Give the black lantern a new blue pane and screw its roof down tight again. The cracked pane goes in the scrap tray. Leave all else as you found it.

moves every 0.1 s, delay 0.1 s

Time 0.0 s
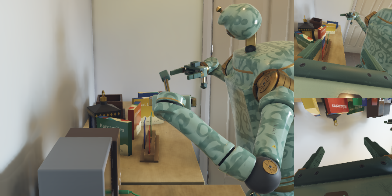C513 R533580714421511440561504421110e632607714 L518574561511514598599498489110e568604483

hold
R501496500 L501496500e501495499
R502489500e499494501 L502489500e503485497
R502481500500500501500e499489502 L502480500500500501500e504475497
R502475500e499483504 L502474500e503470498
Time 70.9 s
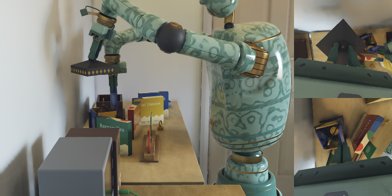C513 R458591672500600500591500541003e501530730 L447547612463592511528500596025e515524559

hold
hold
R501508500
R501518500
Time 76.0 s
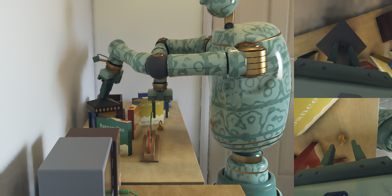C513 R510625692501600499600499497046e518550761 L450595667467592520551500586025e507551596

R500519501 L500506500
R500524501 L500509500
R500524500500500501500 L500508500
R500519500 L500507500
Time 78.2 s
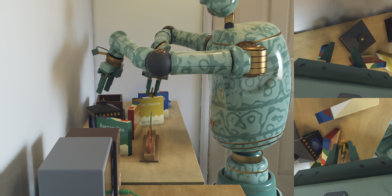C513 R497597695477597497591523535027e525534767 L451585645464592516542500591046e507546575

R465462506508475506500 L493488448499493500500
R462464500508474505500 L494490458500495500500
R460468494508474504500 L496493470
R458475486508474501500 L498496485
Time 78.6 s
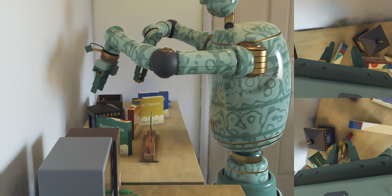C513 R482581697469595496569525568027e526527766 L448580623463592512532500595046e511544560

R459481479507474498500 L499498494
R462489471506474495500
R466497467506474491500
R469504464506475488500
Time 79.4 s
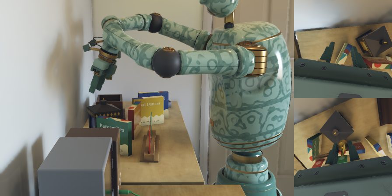C513 R452576674494600498509502600027e504519729 L447579619463592512532500595046e512543558

R494525491501497497500
R499515498
hold
hold
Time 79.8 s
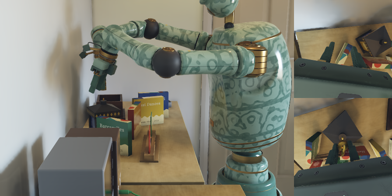C513 R448585668500600500501500600027e500525719 L447579619463592512532500595046e512543558

R501500500
hold
hold
R501508500
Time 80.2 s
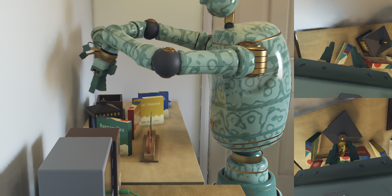C513 R448586668500600500502500600027e500525719 L447579619463592512532500595046e512543558

R501517499
R500519499
R500516499
R501512500
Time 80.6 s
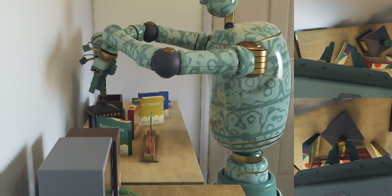C513 R448592668500600500502500600027e499529719 L447579619463592512532500595046e512543558

R501509500
R501505500
hold
hold
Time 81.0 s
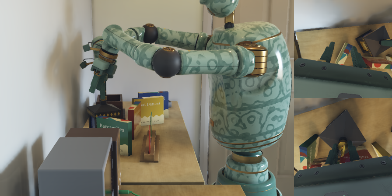C513 R448596668500600500502500600027e498531719 L447579619463592512532500595046e512543558

R500500500500522500500
R500500500500545500500
R500500500500554500500
R500500501501555500500
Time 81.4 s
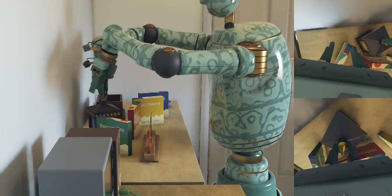C513 R448596668500600500542500591027e498531719 L447579619463592512532500595046e512543558

R500500501501555500500
R500500500501554499500
R500500500501555499500
R500500500501555499500
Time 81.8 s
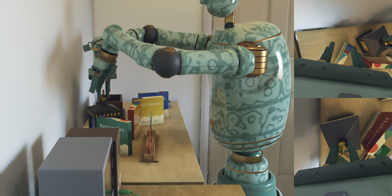C513 R448596668500600500597500523027e498533719 L447579619463592512532500595046e512543558

R500500500500555500500
R500500500500554500500
R500500500500555500500
R500500500501555500500
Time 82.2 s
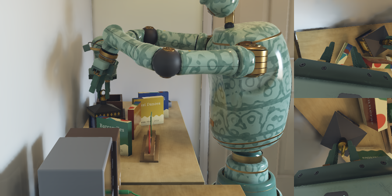C513 R448596668500600500589500454027e498534720 L447579619463592512532500595046e512543558

R500500500501555499500
R500500500500554499500
R500500500500554500500
R500500500501555500500
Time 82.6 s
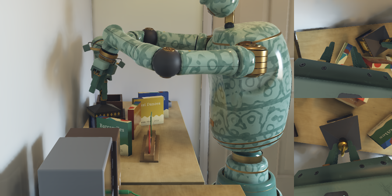C513 R448596668500600500519500402027e498536720 L447579619463592512532500595046e512543558

R500500500501555500500
R500500500500555500500
R500500500501554500500
R500500500501555499500
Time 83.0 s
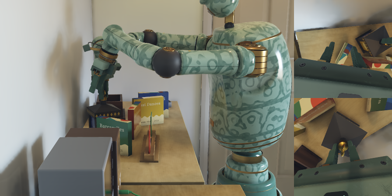C513 R448596668500600500442500419027e498538721 L447579619463592512532500595046e512543558

R500499500500554499500
R500499501500554500500
R500499501501555500500
R500499500501555499500
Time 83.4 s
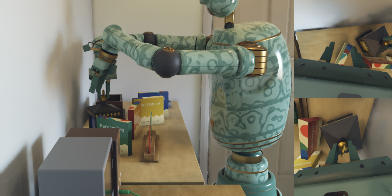C513 R448596668499600500403499475027e497540721 L447579619463592512532500595046e512543558

R500499500500555499500
R500499500500554499500
R500499500500554499500
R499499500500551500500
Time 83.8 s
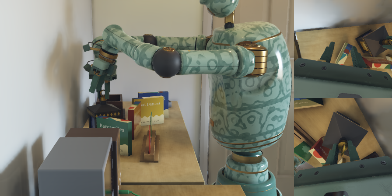C513 R448596668500600500415500553027e497543721 L447579619463592512532500595046e512543558

R500499501500533500500
hold
hold
hold
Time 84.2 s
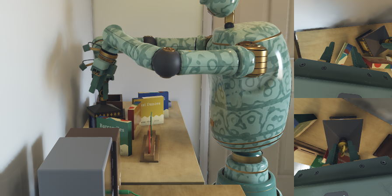C513 R448596668500600500442500581027e497545721 L447579619463592512532500595046e512543558

R500500500500475500513
R500500500500451500500
R500500500499441500500
R500499500499440500500
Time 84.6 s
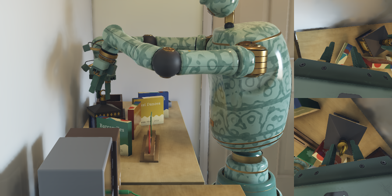C513 R448596668500600500412500548040e497543721 L447579619463592512532500595046e512543558

R501499500499441501500
R501499500499441501500
R501500500500440501500
R501499500500440501500
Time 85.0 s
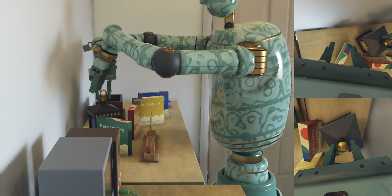C513 R448596668500600500407500463040e497540721 L447579619463592512532500595046e512543558

R501499500500441500500
R500499500499441500500
R500499500499441500500
R501500500499441501500
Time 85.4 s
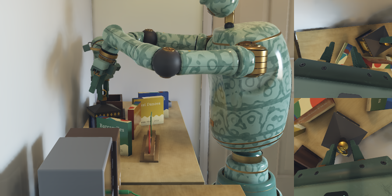C513 R448596668500600500469500405040e498537720 L447579619463592512532500595046e512543558

R501499500499441501500
R501499501500441501500
R501499500500440500500
R501500500499440500500
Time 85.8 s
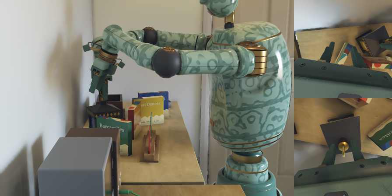C513 R448596668500600500553501415040e498535720 L447579619463592512532500595046e512543558

R500499500499441500500
R500499500499440501500
R501499500499440501500
R501500500499441500500
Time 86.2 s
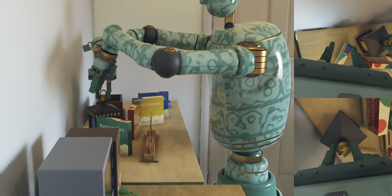C513 R448596668500600500599500486040e498533719 L447579619463592512532500595046e512543558

R501499500500440500500
R501499500500441501500
R501499500499441500500
R500500501499440500500
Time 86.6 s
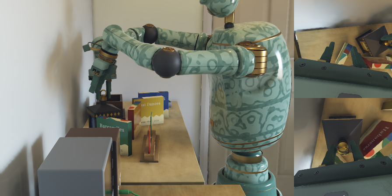C513 R448596668500600500574500567040e498531719 L447579619463592512532500595046e512543558

R500500500499441500500
R501500500500445501500
R501499500500465501500
hold
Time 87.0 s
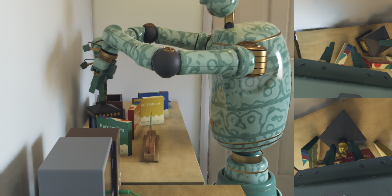C513 R448596668499600500502500600040e498530719 L447579619463592512532500595046e512543558

hold
hold
R501499500500524500484
R501499500500548499500
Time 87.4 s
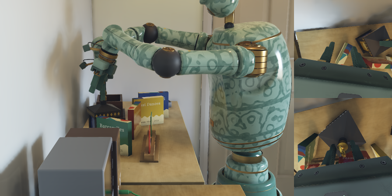C513 R448596668500600500501500600040e498530719 L447579619463592512532500595046e512543558

R500500500501558499500
R500500501501560500500
R500500501501560500500
R500499501501560500500
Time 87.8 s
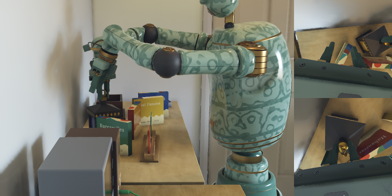C513 R448596668500600500575500566027e498531719 L447579619463592512532500595046e512543558

R500499501501560500500
R500499501501559499500e499507501
R500499501501560499500
R500499501501560499500
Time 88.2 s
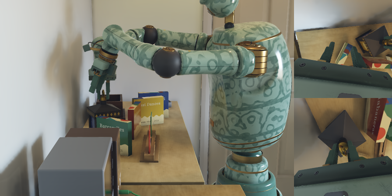C513 R448596668500600500599500484027e498533719 L447579619463592512532500595046e512543558

R500499501501559500500
R500499500500559500500
R500499500500560500500
R500499500501559500500
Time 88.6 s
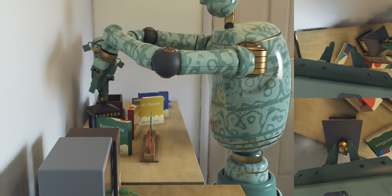C513 R448596668500600500551500414027e498535720 L447579619463592512532500595046e512543558

R500499500501560499500
R500499500501559499500
R500499500501559500500
R500499500501559500500
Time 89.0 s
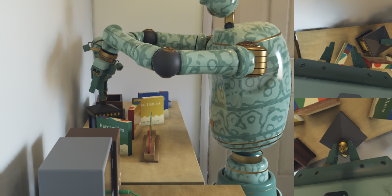C513 R448596668500600500467500406027e498537720 L447579619463592512532500595046e512543558

R500499501501560500500
R500499501501559500500
R500499500501560499500
R500499500501560499500
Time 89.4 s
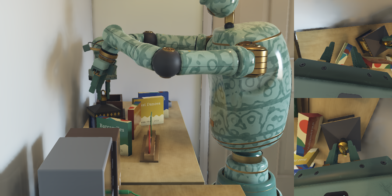C513 R448597668499600500406499465027e498539721 L447579619463592512532500595046e512543558

R500499500501559499500
R500499500501560499500
R500499501500559499500e499511500
R500499501500555500500
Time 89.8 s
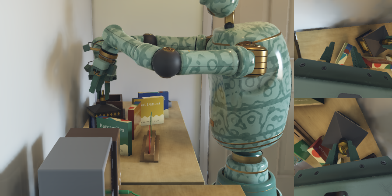C513 R448597668500600500413500549027e497542721 L447579619463592512532500595046e512543558

R500499500500536500500
hold
hold
hold
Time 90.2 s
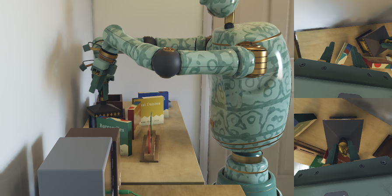C513 R448597668500600500441500581027e497545721 L447579619463592512532500595046e512543558

R500498501500475500513
R500498501499450500500
R500499500499439500500
R501500499500439500500
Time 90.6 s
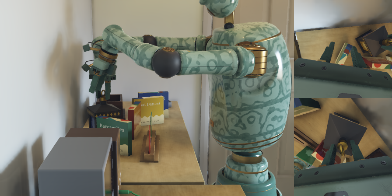C513 R448596668500600500411500545040e497543721 L447579619463592512532500595046e512543558

R501499499500440501500
R501499500499439501500
R501499501499439500500
R501499500500440500500
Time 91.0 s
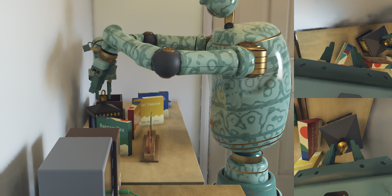C513 R448596668500600500409500459040e497540721 L447579619463592512532500595046e512543558

R501500500500440501500
R500499500499439501500
R500499500499440500500
R501499500499439500500
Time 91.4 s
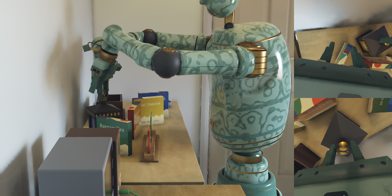C513 R448596668500600500474500403040e498537720 L447579619463592512532500595046e512543558

R501499500499439501500
R501499500499440501500
R501500500500439501500
R501500500500440500500
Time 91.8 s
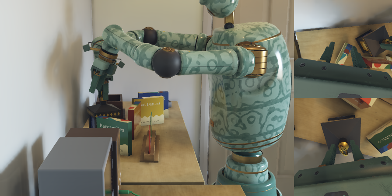C513 R448596668500600500560500420040e498535720 L447579619463592512532500595046e512543558

R500499500499440500500
R500499500499440500500
R501499500499439501500
R501499500499443501500
